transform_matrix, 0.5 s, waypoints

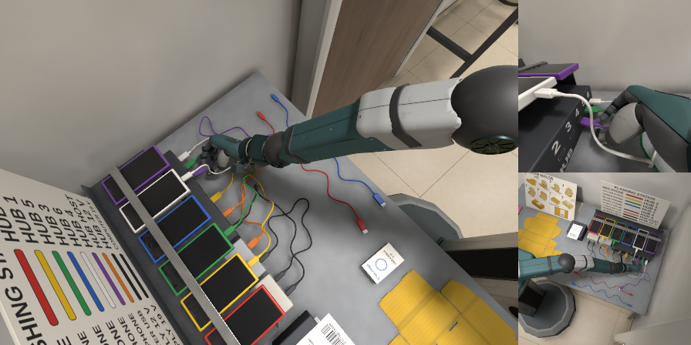R 672 481 36, 10 71 -70, 99 -14 0, 9, tips 15 29 124, 15 64 125, 6 44 74. Base. Camera 373 502 719, 27 -16 -95, -64 -77 -5
matrix: 0.098 0.990 0.102 0.672 0.690 -0.142 0.710 0.481 0.717 0.000 -0.697 0.036; gripper: 0.009; thumb: 0.015 0.029 0.124; index: 0.015 0.064 0.125; middle: 0.006 0.044 0.074
base: 0.000 0.000 0.000

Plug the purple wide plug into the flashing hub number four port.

matrix: 0.099 0.990 0.101 0.672 0.689 -0.142 0.710 0.481 0.718 0.000 -0.697 0.036; gripper: 0.000; thumb: 0.015 0.035 0.124; index: 0.016 0.057 0.125; middle: 0.007 0.043 0.074
